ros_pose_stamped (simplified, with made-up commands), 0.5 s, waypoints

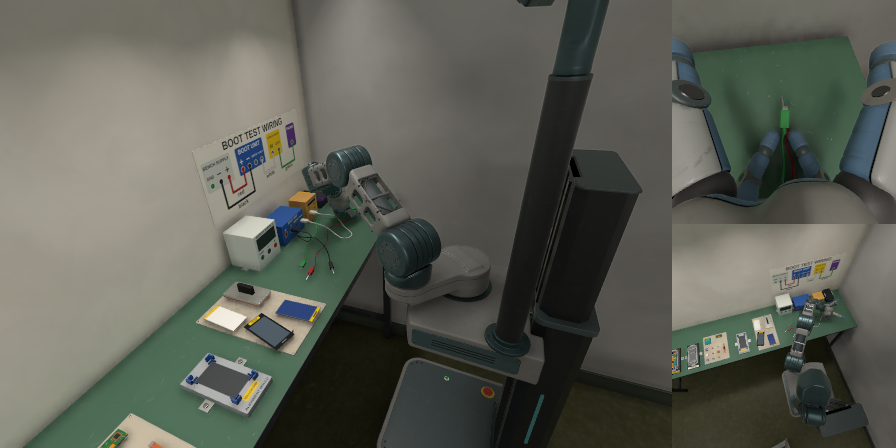R 533 -335 32, -6 -67 -74, -66 58 -48, 129, tips 0 -126 136, 123 0 138, 0 22 159, -22 0 158. Base. Camera 6 752 635, 42 -76 -49, -89 -44 -9
pose: {position: {x: 0.5326, y: -0.3346, z: 0.0318}, orientation: {x: 0.318, y: -0.877, z: 0.328, w: 0.150}}
gripper: {position: 0.1290}
thumb: {thumb_x: 0.0000, thumb_y: -0.1262, thumb_z: 0.1359}
index: {index_x: 0.1227, index_y: 0.0000, index_z: 0.1384}
middle: {middle_x: 0.0000, middle_y: 0.0218, middle_z: 0.1587}
ring: {ring_x: -0.0219, ring_y: 0.0000, ring_z: 0.1584}
base: {forward: 0.0000, left: 0.0000, turn_left: 0.000}

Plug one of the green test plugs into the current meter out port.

pose: {position: {x: 0.5327, y: -0.3342, z: 0.0320}, orientation: {x: 0.319, y: -0.876, z: 0.328, w: 0.150}}
gripper: {position: 0.1056}
thumb: {thumb_x: 0.0000, thumb_y: -0.1260, thumb_z: 0.1361}
index: {index_x: 0.1265, index_y: 0.0000, index_z: 0.1355}
middle: {middle_x: 0.0000, middle_y: 0.0037, middle_z: 0.1536}
ring: {ring_x: -0.0060, ring_y: 0.0000, ring_z: 0.1549}
